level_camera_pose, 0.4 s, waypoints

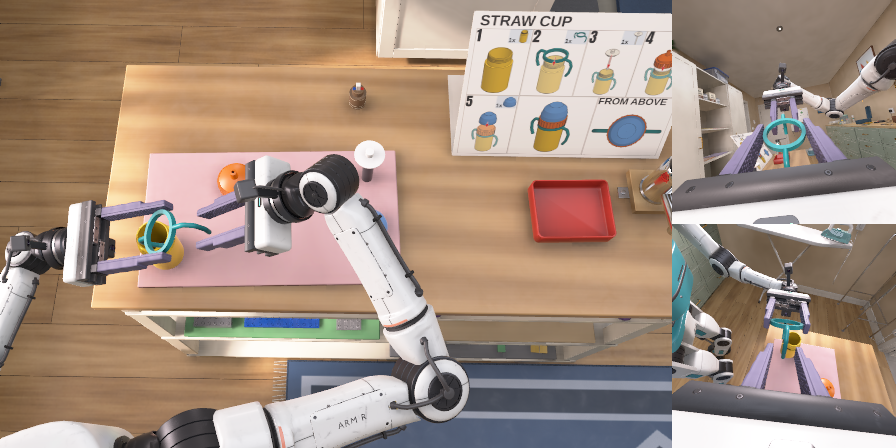R -193 918 324, -73 69 1, -3 -5 100, 40. L -264 922 321, 93 -36 2, 4 4 -100, 71. Camera 1177, 0 94 34, 100 0 0
R452729331427569501497495600040 L434731330593464502504504400071

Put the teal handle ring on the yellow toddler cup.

R462723333430571500495495600040 L431732330596471504505503400067
